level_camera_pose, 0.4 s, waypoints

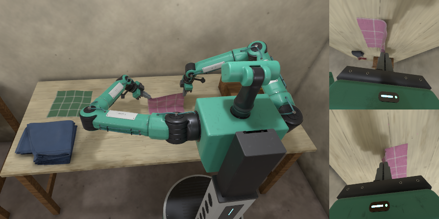R 166 1032 1090, -10 99 7, 11 8 -99, 2. L -71 1037 1061, 70 70 14, -12 -7 99, 2. Base. Camera 1169, 3 74 67, 100 -3 0
R541758522490599507511508401002 L482759515570570514488493599002 B500500500

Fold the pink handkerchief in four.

R542759523490599508511509401003 L482760516570570515488492599000
